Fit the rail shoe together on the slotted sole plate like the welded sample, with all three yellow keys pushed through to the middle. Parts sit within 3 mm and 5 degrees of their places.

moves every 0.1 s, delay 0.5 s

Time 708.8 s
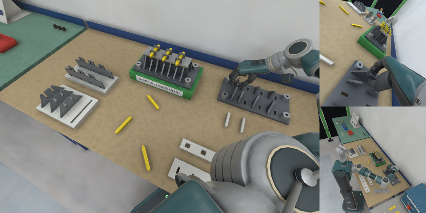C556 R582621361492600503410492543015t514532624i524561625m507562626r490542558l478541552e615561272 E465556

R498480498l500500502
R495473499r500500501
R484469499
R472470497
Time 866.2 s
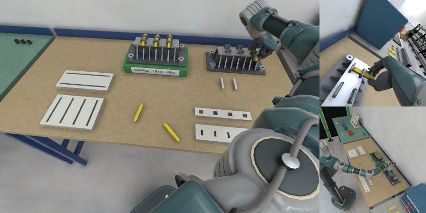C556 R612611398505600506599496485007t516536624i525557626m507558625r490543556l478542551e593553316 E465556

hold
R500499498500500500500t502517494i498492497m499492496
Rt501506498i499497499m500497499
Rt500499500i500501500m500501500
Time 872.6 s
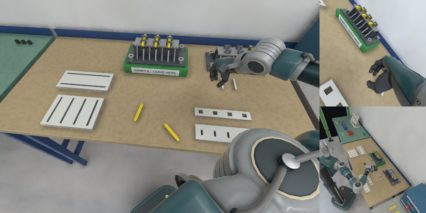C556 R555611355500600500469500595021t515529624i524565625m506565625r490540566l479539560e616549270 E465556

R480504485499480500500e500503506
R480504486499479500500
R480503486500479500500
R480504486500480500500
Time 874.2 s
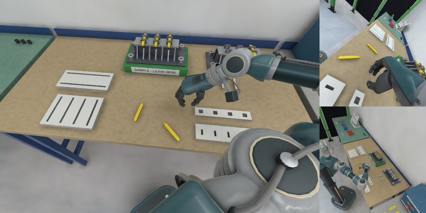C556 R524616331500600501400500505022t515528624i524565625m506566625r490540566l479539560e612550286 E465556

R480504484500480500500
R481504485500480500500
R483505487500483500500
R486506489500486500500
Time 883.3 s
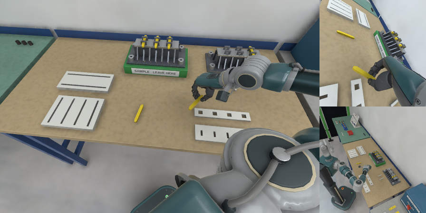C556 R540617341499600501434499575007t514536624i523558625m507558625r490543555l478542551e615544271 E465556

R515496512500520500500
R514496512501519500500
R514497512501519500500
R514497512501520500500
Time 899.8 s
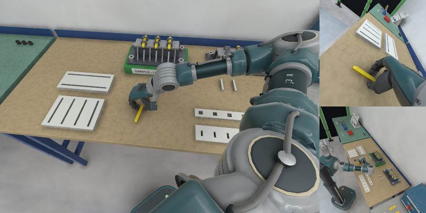C556 R480632338500600500404500528023t515528624i523566626m506566625r490540566l478539560e581558328 E465556

Rt500504500i500494500m500495500
R500500499t500504500i500494500m500495500
Rt500504500i500494500m500495500
Rt500499500i500499499m500495500
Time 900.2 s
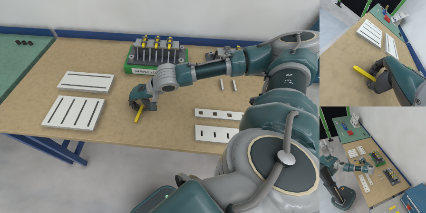C556 R479632338500600500404500528019t515530624i523564626m506564625r490540566l478539560e581558328 E465556

R500501498t500504499i499496499m500498499
Rt501514495i499493497m500495497r500500498l501500498
Rt502522492i498489496m499492495r500500497
Rt503524491i498488495m499491495l501500497
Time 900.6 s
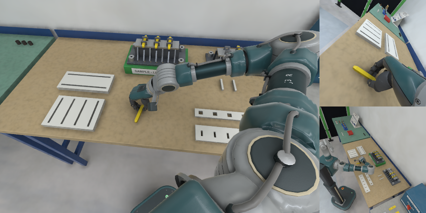C556 R479632338500600500404500528010t515534625i524558626m506558626r490540566l478539560e581558328 E465556

Rr500500497l501500497
Rr500500497
Rr500500497l500500498
Rr500500497l500500498
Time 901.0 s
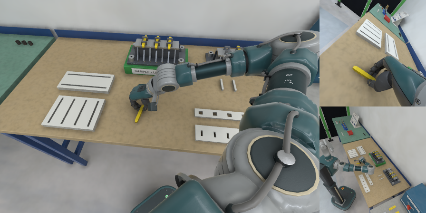C556 R479632338500600500404500528007t515534624i524556626m506557625r490540564l479539558e581558328 E465556

hold
R500497499r500501497l500501498
R499492499
R498488499
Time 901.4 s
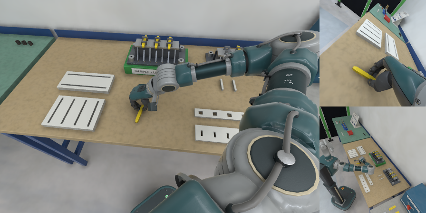C556 R479632338500600500404500528007t515535624i524556625m506557625r490540560l479539555e581558328 E465556

R497486499r499501499l500501499
R497488499
hold
Rr500501499l500501499
hold
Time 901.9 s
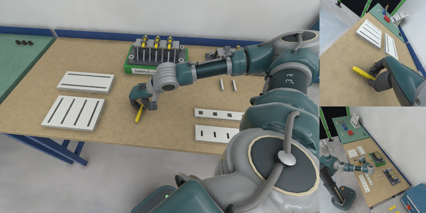C556 R479630338500600500404500528007t515535624i524556625m506557625r490541557l479540553e581557327 E465556

hold
R502494499500502500500
R505488501500504500500
R509486504500508500500
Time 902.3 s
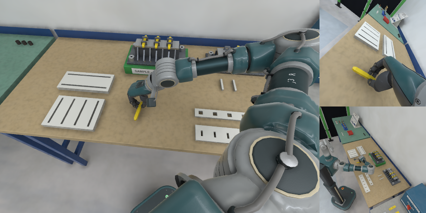C556 R479627338500600500404500528007t515535624i524556625m506557625r490542556l478542551e581557327 E465556

R514488505500512500500
R519491507500516500500
R522493509500518500500
R524495510500519500500
R524496510500520500500
R524496510500521500500
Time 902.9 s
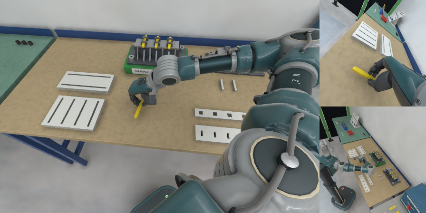C556 R481623339500600500407500536007t515535624i524556625m506557625r490542556l478542551e585555325 E465556

R524496510500521500500
R524496510500520500500
R524496510500520500500
R524496510500520500500
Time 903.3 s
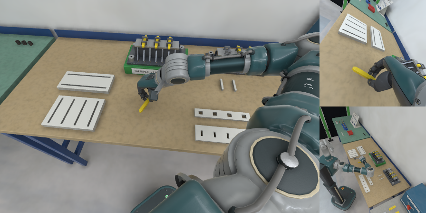C556 R490621344499600500419499558007t515535624i524556625m506557625r490542556l478542551e592555319 E465556

R524496510500520500500
R524496510500520500500
R525496510500521500500
R525496510501521500500
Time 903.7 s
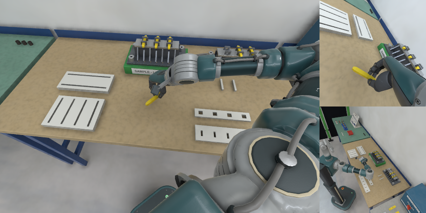C556 R500619348498600500439499579007t515535624i524556625m506557625r490542556l478542551e596554314 E465556

R524496510501520500500
R523495510500520500500
R524495510500521500500
R524496510500521500500
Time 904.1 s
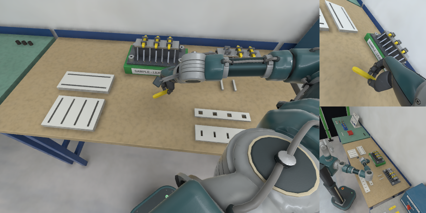C556 R510618353498600500464499593007t515535624i524556625m506557625r490542556l478542551e599553310 E465556

R524496510501520500500t504523491i497488495r500501500
R524496510501520500500
R524495510500520500500
R524496510500521500500
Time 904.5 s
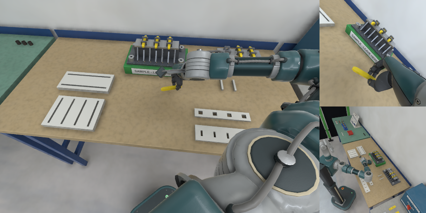C556 R520617358497600501492499600007t515535624i524556625m506557625r490542556l478542551e601552308 E465556

R524496510500521500500
R524496509501520499500
R524495510501520499500
R524495510501521500500
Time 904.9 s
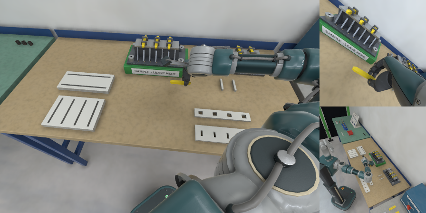C556 R529615363497600503521498598007t515535624i524556625m506557625r490543556l478542551e602552306 E465556

R523496510500521500500
R523496510500520500500
R523496510500520500500
R524495510501520500500
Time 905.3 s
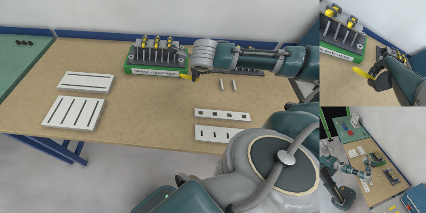C556 R539614367498600503548498588007t515535624i524556625m506557625r490543556l478542551e602552307 E465556

R524495509501521500500
R524496510501521499500
R524496510501520499500
R524496510501520500500
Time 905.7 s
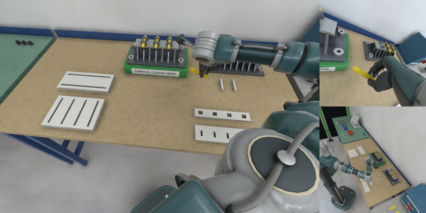C556 R549613372499600504571498571007t515535624i524556625m506557625r490543556l478542551e601552308 E465556

R524495510501520500500
R524495510500521500500
R524496510500521499500
R523496509501520499500
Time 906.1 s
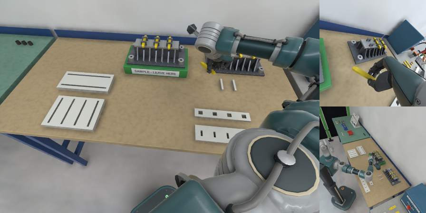C556 R559611377501600505588497547007t515535624i524556625m506557625r490543556l478542551e599552310 E465556

R522497509501519499500
R520498508501517500500
R517501507501514500500
R512504503500510500500
